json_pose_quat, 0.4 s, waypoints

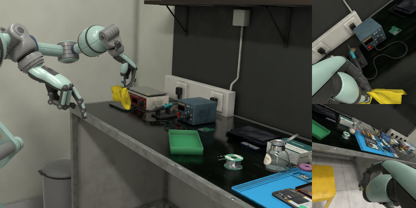R 488 -187 192, 1 0 -100, 100 9 1, 0, tips 33 78 94, 29 109 121, 5 40 64, -10 38 59. L 492 414 163, -14 -13 -98, -69 -70 19, 0, tips 14 -45 125, 24 -58 126, 7 -60 125, -10 -43 56. Camera 911 -1066 460, -18 95 -23, 98 20 4
{"right": {"position": [0.488, -0.187, 0.192], "rotation": [0.004, 0.673, 0.740, 0.003], "gripper": 0.000, "thumb": [0.033, 0.078, 0.094], "index": [0.029, 0.109, 0.121], "middle": [0.005, 0.040, 0.064], "ring": [-0.010, 0.038, 0.059]}, "left": {"position": [0.492, 0.414, 0.163], "rotation": [0.087, 0.920, -0.379, -0.038], "gripper": 0.000, "thumb": [0.014, -0.045, 0.125], "index": [0.024, -0.058, 0.126], "middle": [0.007, -0.060, 0.125], "ring": [-0.010, -0.043, 0.056]}}

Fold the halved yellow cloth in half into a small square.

{"right": {"index": [0.029, 0.109, 0.122]}, "left": {"position": [0.518, 0.440, 0.113], "rotation": [0.054, 0.923, -0.381, -0.026], "thumb": [0.017, -0.058, 0.120], "index": [0.022, -0.050, 0.123], "middle": [0.006, -0.055, 0.123], "ring": [-0.010, -0.042, 0.056]}}
